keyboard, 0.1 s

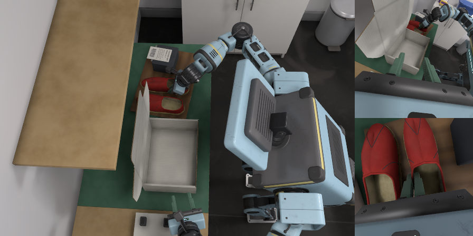R -82 1419 809, -49 87 10, 20 0 98, 5. L -26 1135 224, -16 49 85, 98 -1 19, 44. Base. Camera 1465, -3 91 42, 100 4 0

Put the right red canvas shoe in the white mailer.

R> d4 r6 s1 x5
